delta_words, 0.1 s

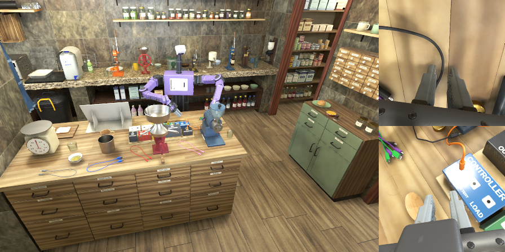R -79 1020 1837, 67 73 -13, -19 1 -98, 27. L 256 1106 1848, 0 100 1, 5 1 -100, 22. Base. Camera 1128, 1 53 85, 100 -1 0

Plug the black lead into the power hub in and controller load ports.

R right 0 L right 1 down 10 tipaway 0 B500500500
